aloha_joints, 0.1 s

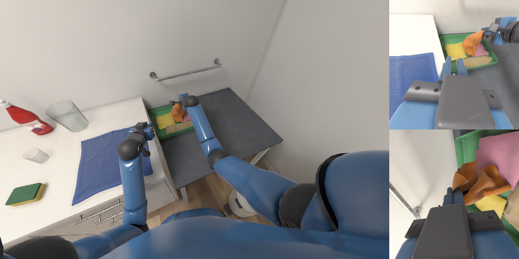R joints -13 36 75 1 -56 89, 797 -45 933, 80 20 -57, -56 -14 -82, 6. L joints -9 2 137 -1 -76 0, 560 142 1000, 88 -13 -46, -15 -99 0, 16. Torso joints 585. Base. Head -10 52. Camera 104 -13 1503, 60 -11 -79, -17 -98 0
[-0.158, 0.040, 2.386, -0.010, -1.334, 0.007, 0.17, -0.230, 0.636, 1.312, 0.013, -0.986, 1.558, 0.07, 0.585, 0.000, 0.000, 0.000, -0.176, 0.909]

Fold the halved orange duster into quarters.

[-0.158, 0.040, 2.386, -0.010, -1.334, 0.007, 0.17, -0.230, 0.637, 1.311, 0.013, -0.987, 1.558, 0.06, 0.585, 0.000, 0.000, 0.000, -0.176, 0.909]
